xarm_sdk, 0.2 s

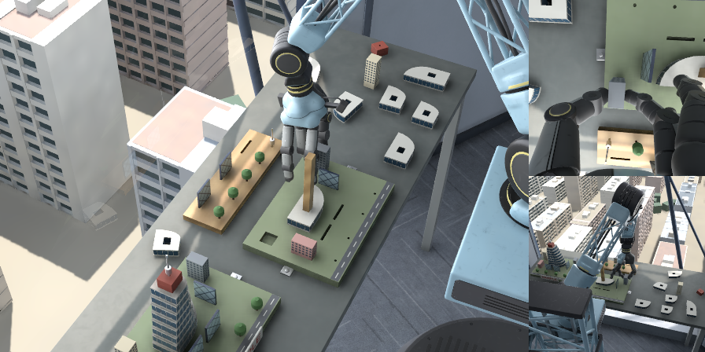R 566 -153 78, -25 -4 -97, 5 100 -6, 19, tips 0 -23 175, 30 95 176, 0 20 178, -30 95 176. Base. Camera 99 1195 1466, 28 -63 -72, -91 -41 0
arm.set_servo_cartesian([566.2, -152.6, 78.3, -176.5, -14.1, 176.1])
arm.set_gripper_position(108)
arm.move_thumb(0.0, -22.6, 175.5)
arm.move_index(30.3, 94.6, 176.3)
arm.move_middle(0.0, 20.1, 178.0)
arm.move_ring(-30.3, 94.8, 176.0)
base.move(0.0, 0.0, 0.0)

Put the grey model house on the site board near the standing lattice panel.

arm.set_servo_cartesian([565.9, -151.8, 74.2, -176.5, -14.1, 176.1])
arm.set_gripper_position(25)
arm.move_thumb(0.0, -17.6, 173.5)
arm.move_index(30.3, 94.3, 176.4)
arm.move_middle(0.0, 11.1, 175.1)
arm.move_ring(-30.3, 94.5, 176.1)
base.move(-0.1, 0.0, 0.0)
